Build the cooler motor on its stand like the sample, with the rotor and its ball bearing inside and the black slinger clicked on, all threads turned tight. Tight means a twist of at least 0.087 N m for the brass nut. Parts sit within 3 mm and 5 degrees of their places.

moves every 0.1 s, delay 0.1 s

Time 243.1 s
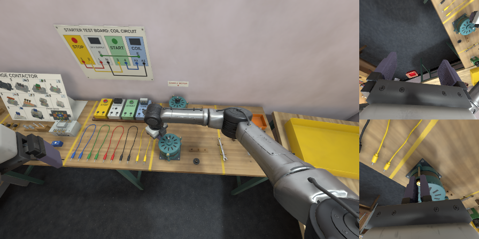C554 R474661342500600500572500569009e555610328 L429568269500600500580500560094e387540202

R500500499499558500500
R500499499499559500500
R500499499500559500500
R499499499500559500500e498510494
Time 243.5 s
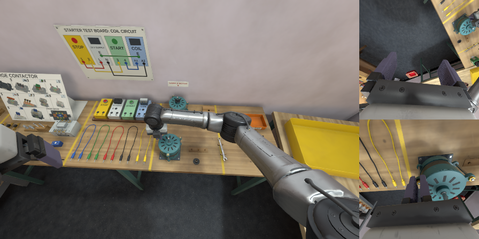C554 R474661342500600500600500494009e554614326 L429568269500600500580500560094e387540202

R499499499500559500500
R499499499500558500500
R499499499500557500510
R499499499500549500508
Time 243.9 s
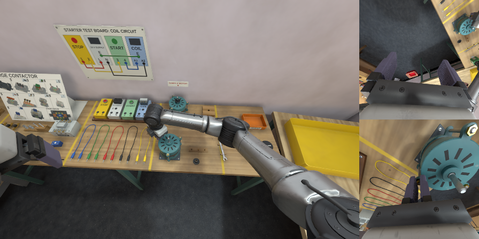C554 R474661342500600500563500422009e553619323 L429568269500600500580500560094e387540202

R499499500500539500500e498507495
R500500500500522500500
R501501500500508500500
hold
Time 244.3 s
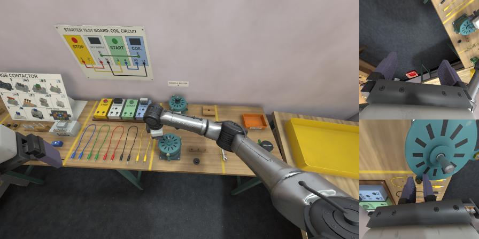C554 R474661342500600500512500401017e552622320 L429568269500600500580500560094e387540202

hold
R499500500500500500500
hold
R500500500
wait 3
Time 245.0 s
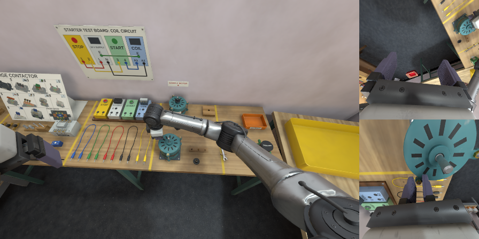C554 R474661342500600500511500401017e552622320 L429568269500600500580500560094e387540202

R500500500500477500500
R500500500500454500500
R500499501500442500500
R500499501500442500500e503485510
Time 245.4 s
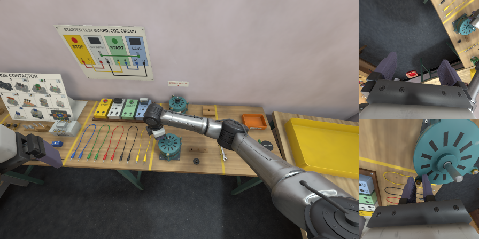C554 R474661342500600500550500413017e553621321 L429568269500600500580500560094e387540202

R500500500499442500500
R500500500499441500500
R500500500500441500500
R500500500500441501500e502487508
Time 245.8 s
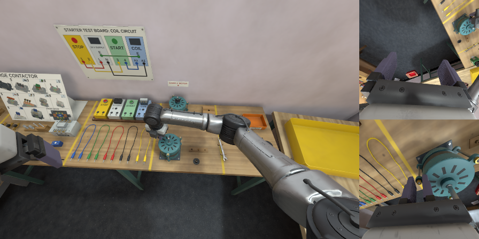C554 R474661342501600500595499468017e554615325 L429568269500600500580500560094e387540202

R500500500500442500500
R500499501500442500500
R499499500500442500500
R500500499500441500500
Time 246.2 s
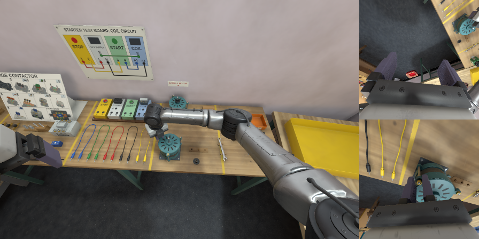C554 R474661342500600500582500557017e554610328 L429568269500600500580500560094e387540202

R500500500500441500500e500488505
R500500500500442500500
R500500501500442500500
R500501500500441500500
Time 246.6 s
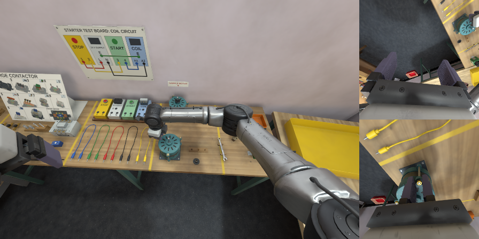C554 R474661342500600500513500599017e554606330 L429568269500600500580500560094e387540202

R500500500500441500500
R500499500500441500500e499488505
R501500500500441500500
R500499500500442500500
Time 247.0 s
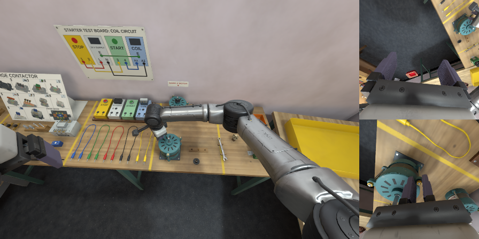C554 R474661342500600500435500576017e554603331 L429568269500600500580500560094e387540202

R500500499500442500500
R499500500500441500500
R500500500500441500500
R500500500500443500483
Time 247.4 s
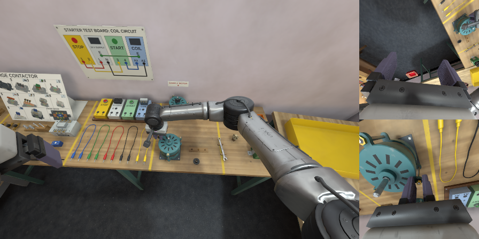C554 R474661342500600500400500503017e554600332 L429568269500600500580500560094e387540202

R500500500500451500500e498490503
R500500500500462500500
R500499500500478500500
R500500500500491500500
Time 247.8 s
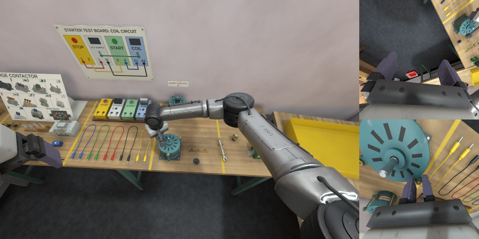C554 R474661342500600500418500443014e553596333 L429568269500600500580500560094e387540202

hold
hold
hold
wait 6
R500500500500523500500
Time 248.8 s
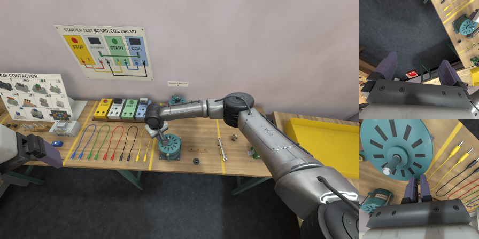C554 R474661342500600500420500441010e553596333 L429568269500600500580500560094e387540202

R500500500500546500500
R500500500500558500500
R500500499500559500500
R499500499500559500500
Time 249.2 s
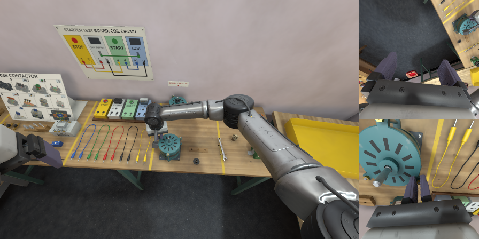C554 R474661342500600500401500488010e554598333 L429568269500600500580500560094e387540202

R499500499500558500500e501506498
R499500500500558500500
R499500500500558500500
R499500500500559501500
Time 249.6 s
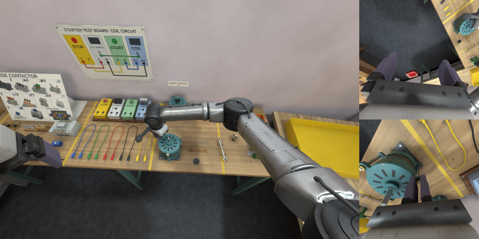C554 R474661342500600500424500565010e554601332 L429568269500600500580500560094e387540202

R499500500500559501500
R499500500500559500500e500507497
R499500500500559500500
R499500500500559500500
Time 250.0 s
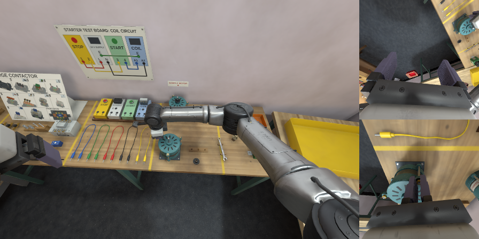C554 R474661342500600500497500600010e554605330 L429568269500600500580500560094e387540202

R499500500500558500500
R499500500500558500500e500509495
R499500500500559501500
R499500500500559501500
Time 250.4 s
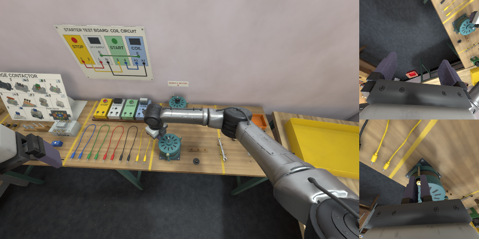C554 R474661342501600500572499570010e554609328 L429568269500600500580500560094e387540202

R499500500500558500500
R499500500500558500500e499509495
R499500500500559500500
R499500500500559500500
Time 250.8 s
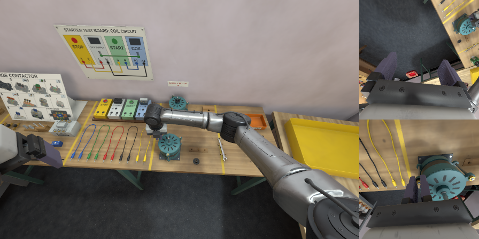C554 R474661342500600500600500504010e554614326 L429568269500600500580500560094e387540202

R499500500500559500500
R499500500500558500500e498512492
R500500500500557500510
R500500500500549500507
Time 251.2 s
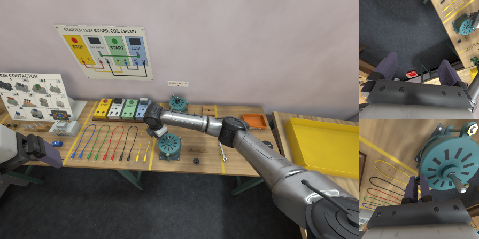C554 R474661342500600500563500422010e553619323 L429568269500600500580500560094e387540202

R500500500500539500500
R500500500500523500500
hold
hold
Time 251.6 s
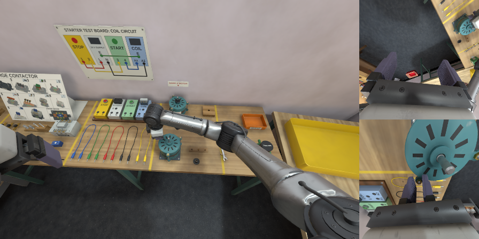C554 R474661342500600500512500401017e552623320 L429568269500600500580500560094e387540202

hold
hold
hold
R500500500500477500500e502492506
R500500500500454500500
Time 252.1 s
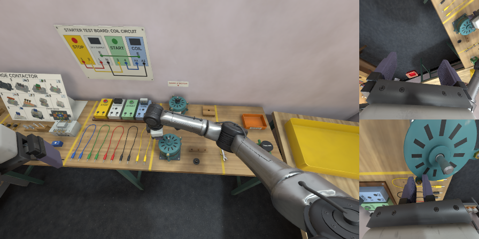C554 R474661342500600500513500401017e552623320 L429568269500600500580500560094e387540202

R500500501500442500500
R500500500500441500500
R500500499500442500500e503486509
R500499500499442500500
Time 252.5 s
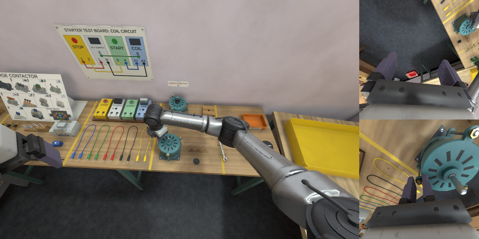C554 R474662342501600500574500433017e553618323 L429568269500600500580500560094e387540202

R500499501499442500500
R500500500500441500500
R500500500500441501500
R500500500500441500500e501487507
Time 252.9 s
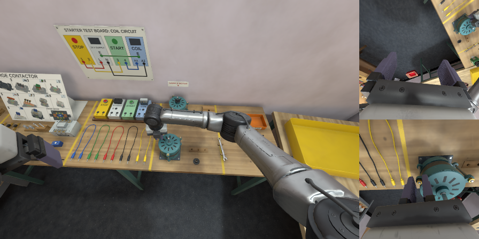C554 R474661342500600500598500520017e554613326 L429568269500600500580500560094e387540202

R500500501500442500500
R500500500500442500500
R500500500500442500500
R500500499500441500500
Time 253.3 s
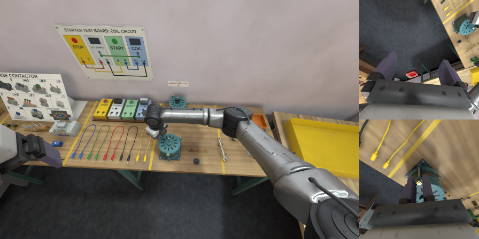C554 R474661342500600500552500585017e555608329 L429568269500600500580500560094e387540202

R500500500500441500500e499488505
R500500500500441500500
R500499501500441500500
R500500500500441500500
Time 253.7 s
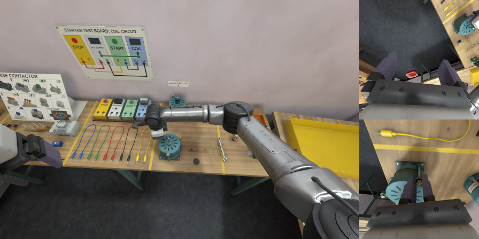C554 R474662342500600500472500596017e554604331 L429568269500600500580500560094e387540202

R500500500500441500500
R500500500500442500500
R500500500500442500500e499489504
R500500500500442500500
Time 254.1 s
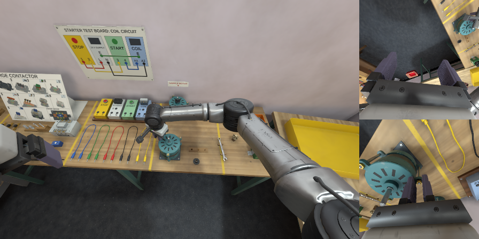C554 R474662342500600500410500544017e554601332 L429568269500600500580500560094e387540202

R500500500500441500500
R500500500500443500483
R500500500500451500500
R500499500500462500500
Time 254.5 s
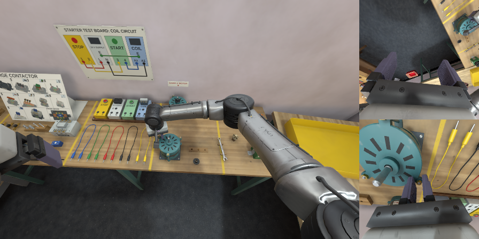C554 R474662342500600500406500465017e553598333 L429568269500600500580500560094e387540202

R500499500500478500500
R500500500500491500500
hold
hold
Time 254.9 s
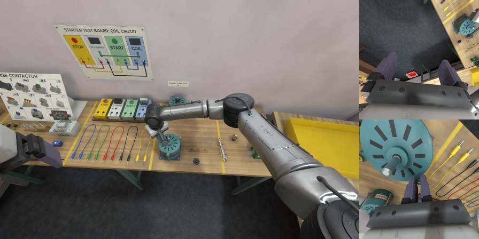C554 R474661342500600500420500440010e553597333 L429568269500600500580500560094e387540202

hold
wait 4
R500500500500523500500
R500500500500546500500e501503499
R500500500500558500500
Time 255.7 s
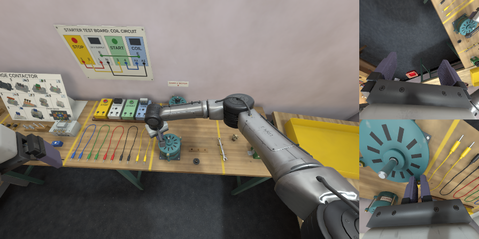C554 R474661342500600500409500459010e553597333 L429568269500600500580500560094e387540202

R500500500500558500500
R499500500500558500500
R500500500500559500500
R499500500500559500500e501506498
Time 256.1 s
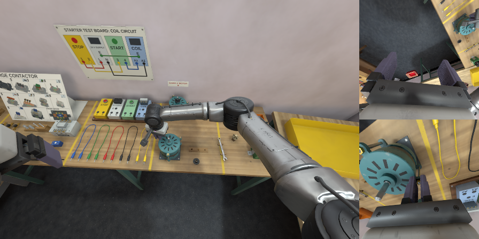C554 R474662342500600500408500539010e554600332 L429568269500600500580500560094e387540202

R499500500500559500500
R499500500500559500500
R499500500500558500500
R499500500500558500500
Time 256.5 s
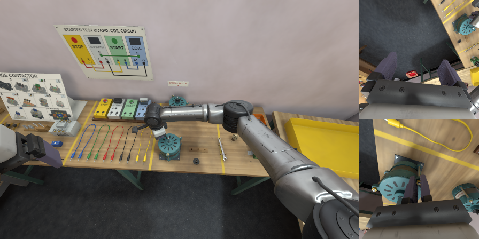C554 R474661342500600500467500594010e554603331 L429568269500600500580500560094e387540202

R499500500500559500500e501508496
R499500500500559501500
R499500500500559501500
R499500500500558500500
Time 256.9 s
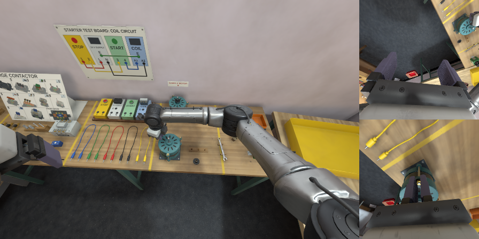C554 R474662342500600500547500588010e554607329 L429568269500600500580500560094e387540202

R499500500500558500500e499508496
R499500500500558500500
R499500500500559500500
R499500500500559500500
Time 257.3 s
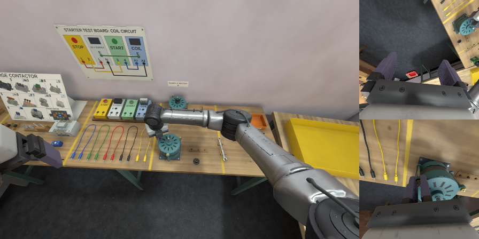C554 R474662342500600500597500525010e554611327 L429568269500600500580500560094e387540202

R499500500500559500500e499510494
R499500500500559500500
R499500500500559500500
R499500500500559500500
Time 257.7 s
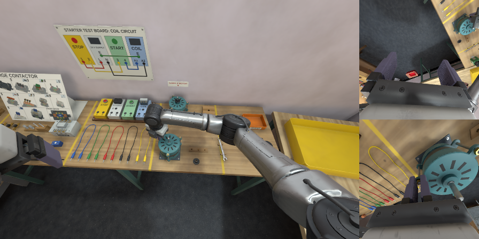C554 R474662342500600500584500445010e554616325 L429568269500600500580500560094e387540202

R500500500500557500510e498512493
R500500500500549500507
R500500500500538500500
R500500500500522500500
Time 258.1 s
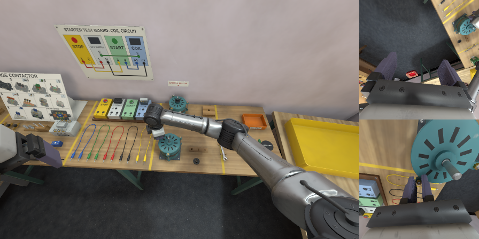C554 R474661342500600500524500403019e553620322 L429568269500600500580500560094e387540202

R500500500
hold
R500500500500500500500
hold
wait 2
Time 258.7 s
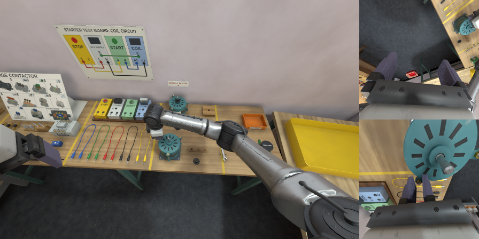C554 R474661342500600500511500401017e553622320 L429568269500600500580500560094e387540202

hold
R500500500500477500500
R500500500500454500500
R500500501500442500500e504484510
R500500500500441500500
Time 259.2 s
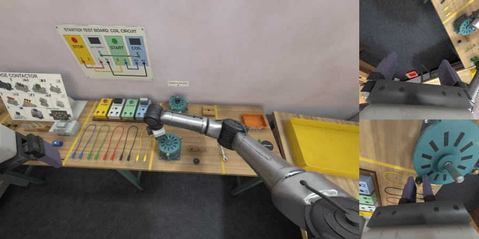C554 R474661342500600500550500413017e553620322 L429568269500600500580500560094e387540202

R500500500500441500500
R500500500500442500500
R500499500500442500500
R500500500500441500500e502487508
